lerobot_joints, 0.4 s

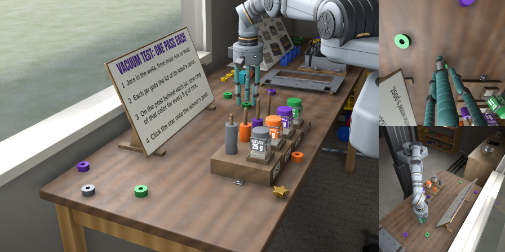R joints 19 27 81 36 -20 74 -23, 569 -417 29, 1 0 -100, -69 -72 -1, 43. Torso joints 772. Base. Camera 71 939 590, 43 -80 -42, -89 -46 -4
{"j1.pos": 18.9, "j2.pos": 26.8, "j3.pos": 81.2, "j4.pos": 35.6, "j5.pos": -20.3, "j6.pos": 74.3, "j7.pos": -23.1, "grip.pos": 34, "t1.pos": 771.6, "forward.pos": 0.0, "left.pos": 0.0, "turn_left.pos": 0.0}

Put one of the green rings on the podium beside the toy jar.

{"j1.pos": 19.4, "j2.pos": 26.2, "j3.pos": 83.0, "j4.pos": 34.8, "j5.pos": -19.8, "j6.pos": 72.9, "j7.pos": -22.6, "grip.pos": 34, "t1.pos": 771.7, "forward.pos": 0.0, "left.pos": 0.0, "turn_left.pos": 0.0}
